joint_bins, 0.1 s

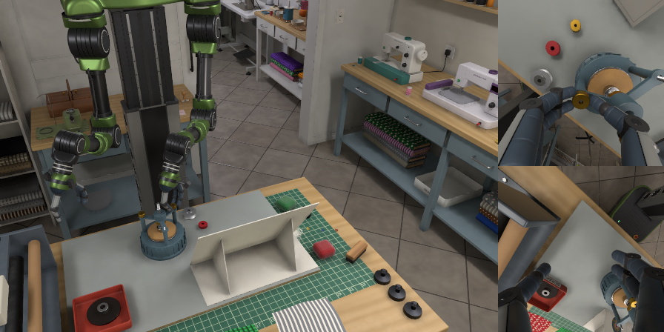R joints 25 0 122 -14 -85 -162, 441 -421 1071, -1 0 -100, -68 73 1, 90, tips 0 -54 146, 12 53 146, -12 53 147. L joints -35 9 99 12 -70 163, 479 -80 1001, -1 1 -100, 62 -78 -1, 20, tips 0 21 145, 12 -16 147, -12 -16 146. Torso joints 779. Base. Camera 1696 -335 1971, -76 35 -55, 42 91 0

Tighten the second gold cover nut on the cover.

128 128 128 128 128 128 182 128 128 128 128 128 128 128 128 128 131 129 127 142 124 106 5 128 123 126 128 132 126 128 132 126 128 128 128 128
